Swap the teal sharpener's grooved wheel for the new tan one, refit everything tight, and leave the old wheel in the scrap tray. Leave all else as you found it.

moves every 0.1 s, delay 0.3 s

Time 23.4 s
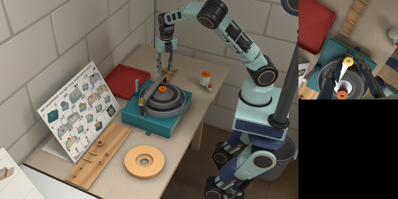C540 R525766627500600500599500510042e562657557

R500500500500559501500
R499501500500560501500
R500500500500559500500e487520488
R500500500500559500500
R500501500500559501500e488521490
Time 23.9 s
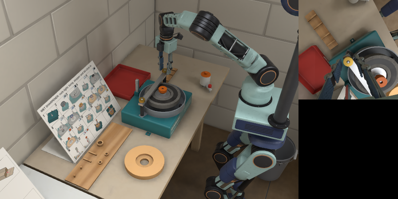C540 R525766627500600500552500415042e554666550

R501501500500560501500
R500500500500559500500
R500500500500546500460e492516495
R500500500500521500460
R500500500500505500460
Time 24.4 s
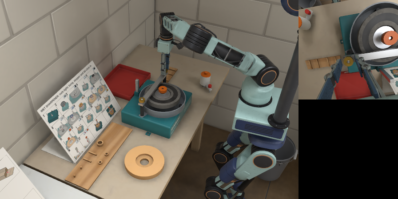C540 R525766627500600500445500416042e548677544

R500500500
hold
hold
R500500500500487500500
R500500500500463500500
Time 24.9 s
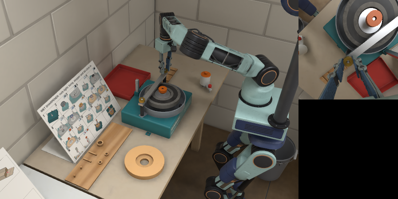C540 R525766627500600500423500436028e547679543

R500500500500446500500e508483507
R500500500500441499500
R500500500500441499500
R500500500500441500500e512481510
R500500500500441500500
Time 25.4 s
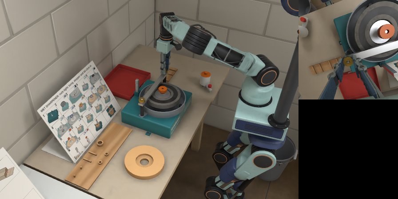C540 R525766627500600500472500404028e550673546

R500500500500441499500
R500500500500440499500e513482513
R500500500499440500500
R500500500499440500500
R500500500500440499500e513485515
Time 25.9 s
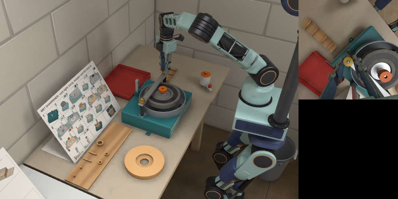C540 R525766627500600501573500432028e557662552

R500500500500441499500
R500500500500441499500e512489515
R500500500499439499500
R500500500500441499500
R500500500500440499500e512491515
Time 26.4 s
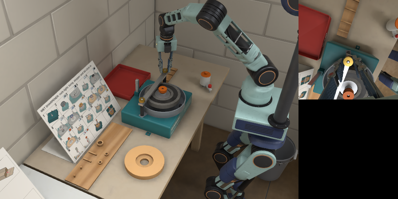C540 R525766627500600501593500537028e565654561

R500500500500441499500
R500500500500441499500
R500499500500440500500e511493513
R500499500500441500500
R500499500500440500500
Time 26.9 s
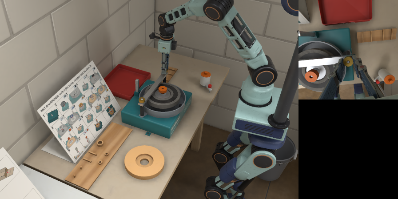C540 R525766627500600500507500600028e572649570

R501499500500440500500
R501499500500441500500e509496511
R501499500500440500500
R501499500500441500500
R501499500500441500500
